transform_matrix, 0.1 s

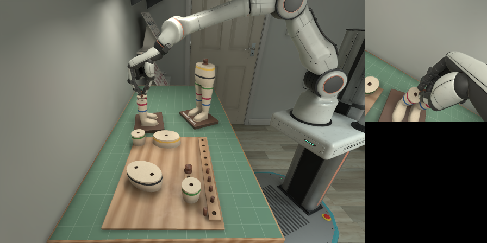R 764 -338 193, 6 -3 -100, 90 -44 7, 0, tips 22 55 176, 34 75 177, 9 77 177, -14 60 80, -31 59 72. Base. Camera 910 464 492, -34 -80 -50, -92 39 1
matrix: 0.438 0.897 0.064 0.764 0.899 -0.437 -0.025 -0.338 0.006 0.069 -0.998 0.193; gripper: 0.000; thumb: 0.022 0.055 0.176; index: 0.034 0.075 0.177; middle: 0.009 0.077 0.177; ring: -0.014 0.060 0.080; little: -0.031 0.059 0.072
base: 0.000 0.000 0.000

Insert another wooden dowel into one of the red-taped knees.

matrix: 0.438 0.897 0.064 0.765 0.899 -0.437 -0.025 -0.337 0.005 0.069 -0.998 0.190; thumb: 0.022 0.063 0.173; index: 0.033 0.071 0.176; middle: 0.009 0.074 0.176; ring: -0.014 0.060 0.079; little: -0.030 0.059 0.073
